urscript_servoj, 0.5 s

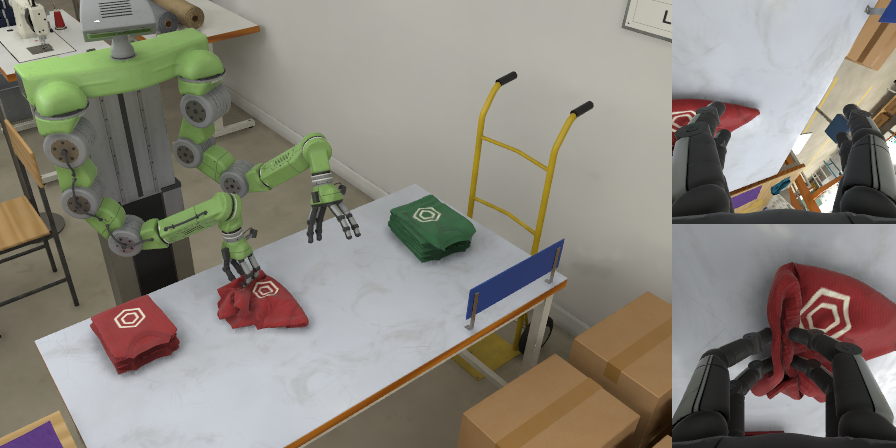R joints -56 -1 23 92 123 135 164, 336 137 54, 16 4 -99, 93 33 17, 15, tips 19 -17 144, 18 13 143, -18 14 143, -18 -14 144. L joints 31 -22 72 78 156 130 -52, 511 346 230, 51 -14 -85, 84 30 45, 126, tips 19 74 147, 18 -74 146, -18 -74 146, -18 74 147. Torso joints 736. Base. Camera 1750 -541 1322, -67 48 -57, 59 81 -1
servoj([-0.9852, -0.0186, 0.4010, 1.6052, 2.1447, 2.3579, 2.8675]) # right
rq_move(225) # right
set_thumb([0.019, -0.017, 0.144]) # right
set_index([0.018, 0.013, 0.143]) # right
set_middle([-0.018, 0.014, 0.143]) # right
set_ring([-0.018, -0.014, 0.144]) # right
servoj([0.5434, -0.3828, 1.2600, 1.3534, 2.7268, 2.2680, -0.9132]) # left
rq_move(0) # left
set_thumb([0.019, 0.074, 0.147]) # left
set_index([0.018, -0.074, 0.146]) # left
set_middle([-0.018, -0.074, 0.146]) # left
set_ring([-0.018, 0.074, 0.147]) # left
set_torso([0.736])
set_base([0.000, 0.000, 0.0000])

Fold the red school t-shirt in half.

servoj([-0.9838, -0.0333, 0.4825, 1.6038, 2.0506, 2.4841, 2.7658]) # right
rq_move(216) # right
set_thumb([0.019, -0.019, 0.146]) # right
set_index([0.018, 0.017, 0.146]) # right
set_middle([-0.018, 0.018, 0.146]) # right
set_ring([-0.018, -0.016, 0.145]) # right
set_thumb([0.019, 0.073, 0.147]) # left
set_ring([-0.018, 0.074, 0.146]) # left
set_base([0.000, 0.000, 0.0001])
